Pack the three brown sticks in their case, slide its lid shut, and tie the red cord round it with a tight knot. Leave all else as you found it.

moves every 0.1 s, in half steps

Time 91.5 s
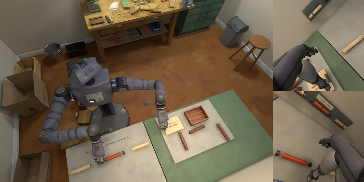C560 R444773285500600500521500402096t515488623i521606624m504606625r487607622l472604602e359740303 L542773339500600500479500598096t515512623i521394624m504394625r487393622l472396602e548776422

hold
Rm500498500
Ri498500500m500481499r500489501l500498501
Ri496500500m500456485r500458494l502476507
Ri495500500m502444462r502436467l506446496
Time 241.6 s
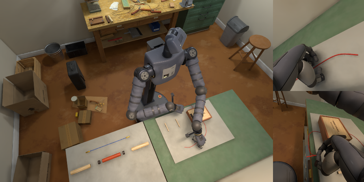C560 R595816387505594534599500487000t517542607i519551608m506545563r490543556l478542551e491784357 L627831310500600500446500584009t518470606i518436607m506457574r490460566l479461560e639777408

Lt500498501i500502501
Lt500495500i500504501
hold
Li500505500
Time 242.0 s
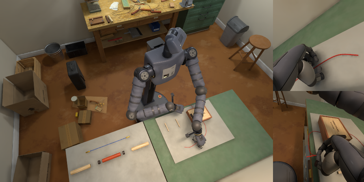C560 R595816386505594534599500487000t517542607i519551608m506545563r490543556l478542551e491784357 L628831309500600499446501584004t518466606i518438608m506457574r490460566l479461560e639777408

Li501505500
hold
Lt500504500i501505500
Li500505500
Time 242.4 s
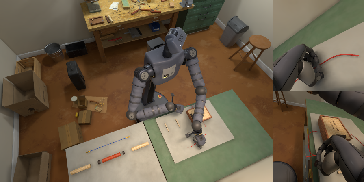C560 R595816386505594534599500487000t517542607i519551608m506545563r490543556l478542551e491784357 L628831309500600499446501584002t518465606i519441608m506457574r490460566l479461560e639777408

hold
Li500505500
Li501505500
hold
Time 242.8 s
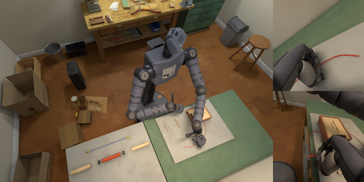C560 R595816386505594534599500487000t517542607i519551608m506545563r490543556l478542551e491784357 L628830309500600499446501584003t518469606i519445608m506457574r490460566l479461560e639777408

Lt500498500i500502499
Lt501490496i502508495m500500498r500500498l500500498
Lt502482491i503515490m500500497r500500497l501500497
Lt502481489i503517488m500500497r500500497
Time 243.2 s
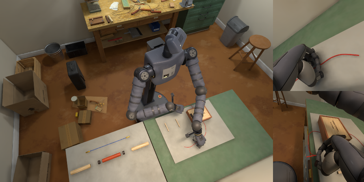C560 R595816386505594534599500487000t517542607i519551608m506545563r490543556l478542551e491784357 L628831310500600500446500584000t518463604i521450605m506457573r490460565l478461558e639777408

Lt502483490i502515490m500500497r500500497l501499497
Lt502483490m500500497r500500497
Lt502482489i503516489m500500497l501500498
R500500500 Lt503481488i504517488m500500497r500500497l500500498
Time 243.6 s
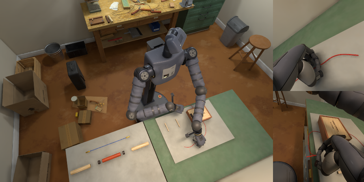C560 R595816386505594534599500487000t517542607i519551608m506545563r490543556l478542551e491784357 L627831310500600500446500584000t518462605i520450606m506456569r490460561l479460555e639777408

Lm500500497l500500498
Lt503480487i504517487m500500497r500499497l500500498
Li504517486m500500497l500499498
L502502502m500500497r500499498l500499498
